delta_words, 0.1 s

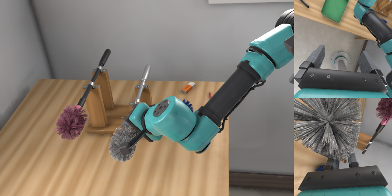R -105 650 778, -59 55 59, -62 -78 12, 25. L 259 431 559, -44 90 9, 6 -6 100, 94. Camera 1575, -6 59 81, 100 10 0

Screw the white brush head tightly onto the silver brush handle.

R left 2 up 1 near 2 tipnear 2 tipright 10 L right 0
